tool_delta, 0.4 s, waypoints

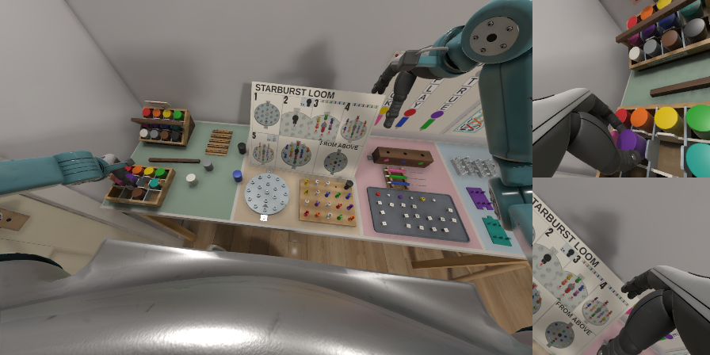R 271 273 351, 0 100 0, 11 0 99, 96, tips 15 -12 123, 21 106 124, 4 106 125. L -483 536 310, 0 100 0, 62 0 -78, 17, tips 15 -24 125, 15 -67 126, 7 -44 65. Base. Camera 604, 0 87 50, 100 0 0

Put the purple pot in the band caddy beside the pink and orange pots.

R500500500t500500500 L500500519500501500498t500499500i500501500m500500500 B500501500
